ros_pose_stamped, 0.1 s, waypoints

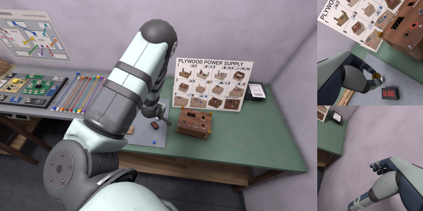R 332 -453 549, 0 0 -100, 100 0 0, 81, tips 13 -10 103, 18 89 104, 3 90 105, -11 90 102. L 432 339 118, 0 0 -100, -94 -35 0, 6, tips 13 -25 105, 14 -50 106, 5 -38 53, -8 -35 47. Base. Head 43 52. Camera 109 52 763, 45 42 -79, 69 -73 0
right_pose: {position: {x: 0.3321, y: -0.4530, z: 0.5495}, orientation: {x: -0.707, y: -0.707, z: 0.000, w: 0.001}}
right_gripper: {position: 0.0806}
right_thumb: {thumb_x: 0.0125, thumb_y: -0.0103, thumb_z: 0.1033}
right_index: {index_x: 0.0178, index_y: 0.0890, index_z: 0.1043}
right_middle: {middle_x: 0.0033, middle_y: 0.0896, middle_z: 0.1053}
right_ring: {ring_x: -0.0105, ring_y: 0.0899, ring_z: 0.1022}
left_pose: {position: {x: 0.4318, y: 0.3388, z: 0.1178}, orientation: {x: -0.822, y: 0.570, z: 0.002, w: 0.001}}
left_gripper: {position: 0.0058}
left_thumb: {thumb_x: 0.0128, thumb_y: -0.0252, thumb_z: 0.1045}
left_index: {index_x: 0.0138, index_y: -0.0497, index_z: 0.1056}
left_middle: {middle_x: 0.0055, middle_y: -0.0376, middle_z: 0.0529}
left_ring: {ring_x: -0.0084, ring_y: -0.0353, ring_z: 0.0471}
base: {forward: 0.0000, left: 0.0000, turn_left: 0.000}
head: {pan: 0.757, tilt: 0.906}

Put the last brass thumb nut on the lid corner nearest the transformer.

right_pose: {position: {x: 0.3314, y: -0.4541, z: 0.5494}, orientation: {x: -0.707, y: -0.707, z: 0.000, w: 0.001}}
left_pose: {position: {x: 0.4659, y: 0.2754, z: 0.1174}, orientation: {x: -0.932, y: 0.363, z: 0.004, w: 0.005}}
left_gripper: {position: 0.0000}
left_thumb: {thumb_x: 0.0137, thumb_y: -0.0354, thumb_z: 0.1012}
left_index: {index_x: 0.0152, index_y: -0.0405, index_z: 0.1022}
left_middle: {middle_x: 0.0055, middle_y: -0.0371, middle_z: 0.0535}
left_ring: {ring_x: -0.0084, ring_y: -0.0349, ring_z: 0.0478}
base: {forward: -0.0001, left: 0.0003, turn_left: 0.000}
head: {pan: 0.747, tilt: 0.907}
